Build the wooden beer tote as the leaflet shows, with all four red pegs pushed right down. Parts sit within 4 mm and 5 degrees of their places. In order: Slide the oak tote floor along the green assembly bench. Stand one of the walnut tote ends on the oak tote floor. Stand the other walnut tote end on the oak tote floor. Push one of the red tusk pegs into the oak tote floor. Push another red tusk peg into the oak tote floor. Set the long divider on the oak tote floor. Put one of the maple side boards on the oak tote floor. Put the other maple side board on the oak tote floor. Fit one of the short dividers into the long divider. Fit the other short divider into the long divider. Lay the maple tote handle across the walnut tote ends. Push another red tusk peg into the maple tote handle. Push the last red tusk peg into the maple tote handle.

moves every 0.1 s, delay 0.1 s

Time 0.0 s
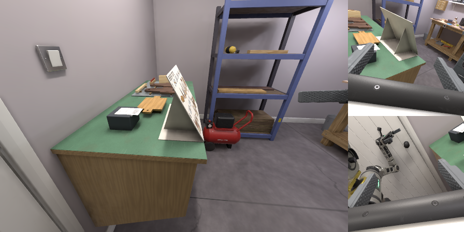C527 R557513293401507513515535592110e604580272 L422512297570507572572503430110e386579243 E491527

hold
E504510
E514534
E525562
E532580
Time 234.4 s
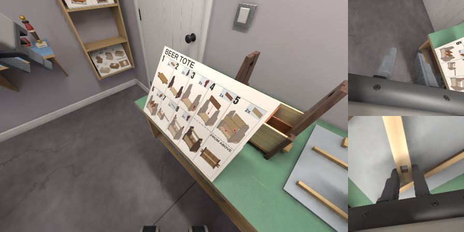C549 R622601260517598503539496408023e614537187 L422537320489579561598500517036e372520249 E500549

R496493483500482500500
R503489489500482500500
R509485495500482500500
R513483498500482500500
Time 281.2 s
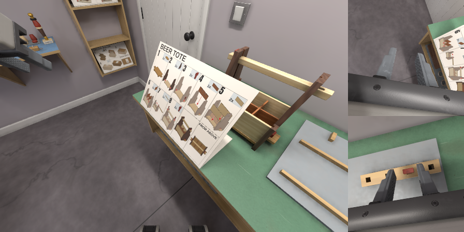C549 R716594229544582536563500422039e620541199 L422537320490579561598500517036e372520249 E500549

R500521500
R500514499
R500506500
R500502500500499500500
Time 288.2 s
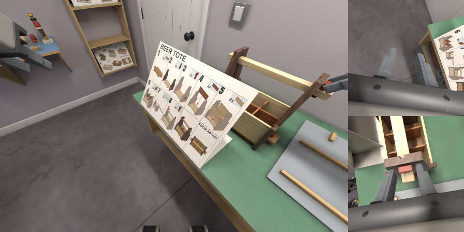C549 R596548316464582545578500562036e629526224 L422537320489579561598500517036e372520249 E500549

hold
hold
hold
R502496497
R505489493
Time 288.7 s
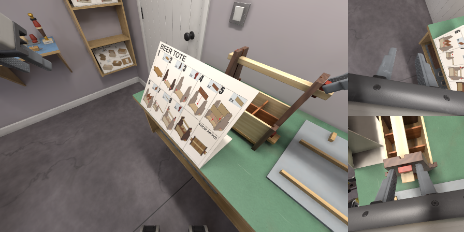C549 R596548316464582544578500562036e629526224 L422537320489579561598500517036e372520249 E500549

R506483488500500500506
R503480484
R496481478500500500516e499503489
R487484472e498504485
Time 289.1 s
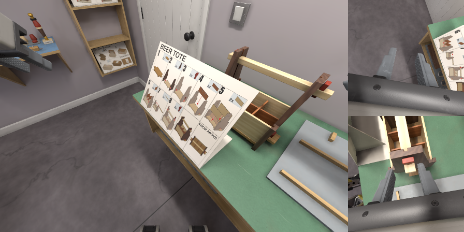C549 R597540310465582545578500562055e629526222 L422537320489579561598500517036e372520249 E500549

R482487468500500500517
R480488467
R483490472500500500505
R488493481
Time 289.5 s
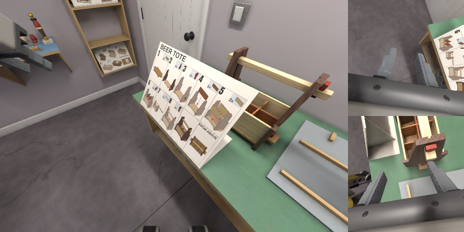C549 R589534295465582545579499562079e627528212 L422537320489579561598500517036e372520249 E500549

R494496490
R498499497
hold
hold
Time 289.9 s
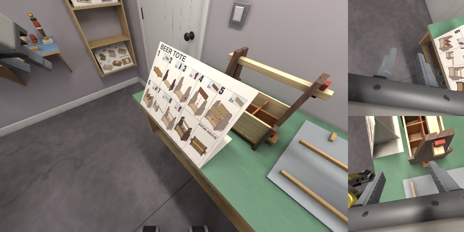C549 R587533292465582545579500562079e626528211 L422537320489579561598500517036e372520249 E500549

R500500500
hold
hold
hold
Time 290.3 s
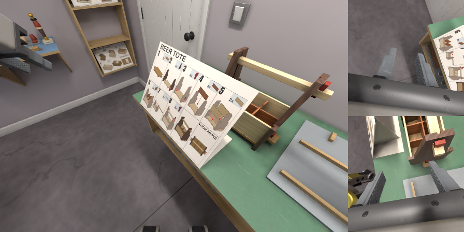C549 R587533292465582545578500562079e626528211 L422537320489579561598500517036e372520249 E500549

hold
hold
hold
hold
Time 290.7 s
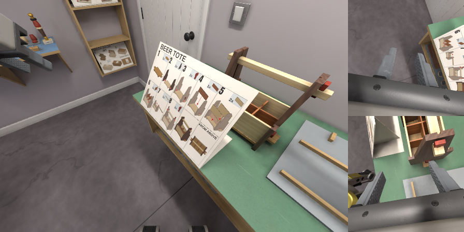C549 R587533292465582545578500562079e626528211 L422537320489579561598500517036e372520249 E500549

done
